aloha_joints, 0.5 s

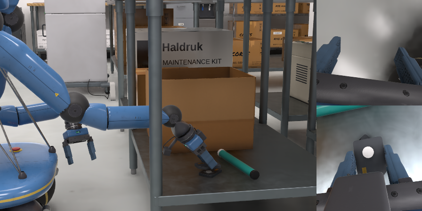R joints -7 37 51 3 -49 -4, 776 -122 277, 62 11 -78, 18 -98 0, 52. L joints 21 -22 115 28 -90 101, 332 198 204, 21 -42 -88, -87 -50 3, 94. Torso joints 106. Camera 384 -1610 800, 14 97 -21, 99 -14 -1
[0.359, -0.382, 2.013, 0.488, -1.574, 1.758, 1.00, -0.122, 0.639, 0.892, 0.049, -0.852, -0.074, 0.55, 0.106]

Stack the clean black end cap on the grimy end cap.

[0.360, -0.382, 2.013, 0.488, -1.574, 1.758, 1.00, -0.121, 0.672, 0.783, 0.030, -0.776, -0.044, 0.73, 0.106]
